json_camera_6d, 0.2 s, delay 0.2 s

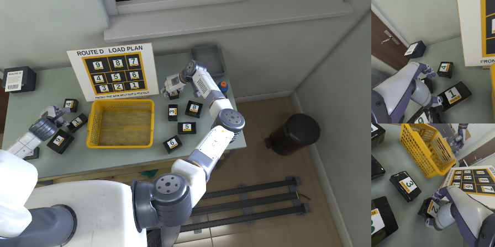R -63 -156 1133, -5 19 98, -97 24 -10, 46, tips 15 17 124, 24 77 125, 6 78 125, -10 40 62, -21 40 56. L -578 -28 1044, 6 20 98, 65 74 -19, 58, tips 15 -10 124, 23 -83 125, 6 -83 125, -10 -40 66, -21 -39 60. Base. Camera 1052, 1 -36 -93
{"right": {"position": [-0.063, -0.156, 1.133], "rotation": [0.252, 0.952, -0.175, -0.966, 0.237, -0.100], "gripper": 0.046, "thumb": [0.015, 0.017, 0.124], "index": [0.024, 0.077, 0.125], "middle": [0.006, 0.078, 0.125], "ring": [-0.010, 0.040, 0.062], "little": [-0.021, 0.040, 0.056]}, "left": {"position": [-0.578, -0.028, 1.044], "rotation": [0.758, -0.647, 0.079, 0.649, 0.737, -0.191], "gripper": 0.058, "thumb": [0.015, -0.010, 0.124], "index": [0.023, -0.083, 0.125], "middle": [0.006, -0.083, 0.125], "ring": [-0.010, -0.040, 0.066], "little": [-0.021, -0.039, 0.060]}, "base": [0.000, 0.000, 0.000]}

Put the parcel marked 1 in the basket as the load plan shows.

{"right": {"position": [-0.103, -0.141, 1.060], "rotation": [0.204, 0.971, -0.124, -0.976, 0.191, -0.103], "gripper": 0.031, "thumb": [0.017, 0.042, 0.118], "index": [0.022, 0.063, 0.122], "middle": [0.006, 0.063, 0.121], "ring": [-0.010, 0.040, 0.059], "little": [-0.021, 0.040, 0.053]}, "left": {"position": [-0.541, -0.026, 1.053], "rotation": [0.674, -0.736, -0.063, 0.703, 0.665, -0.251], "gripper": 0.058, "thumb": [0.015, -0.010, 0.124], "index": [0.024, -0.084, 0.125], "middle": [0.006, -0.083, 0.125], "ring": [-0.010, -0.041, 0.066], "little": [-0.021, -0.039, 0.060]}, "base": [0.000, 0.000, 0.000]}
